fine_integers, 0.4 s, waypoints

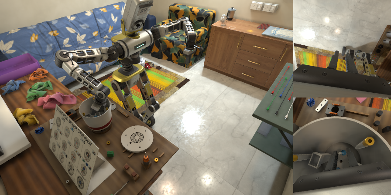R 155 -494 130, -44 -24 -87, -49 87 0, 29. L 342 303 208, 0 0 -100, 0 -100 0, 23. Base. Camera 951 -807 927, -53 53 -67, 73 68 -3
15541,-49367,13030,6653,-25413,1738,2873,34230,30346,20840,31391,10,53,2286,0,0,0

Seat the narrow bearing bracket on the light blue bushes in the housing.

16384,-49320,19261,6624,-25396,1737,2873,34215,30339,20850,31392,9,56,2286,0,-4,-1
